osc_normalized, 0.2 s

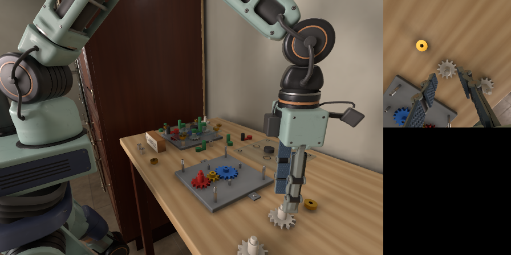R 400 -408 70, 0 0 -100, -66 -76 0, 46. Base. Camera 61 -583 332, 52 79 -32, 82 -56 -4

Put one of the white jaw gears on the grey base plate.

[0.000, 0.000, -0.079, 0.000, 0.000, 0.000, 0.48, 0.000, 0.000, 0.000]
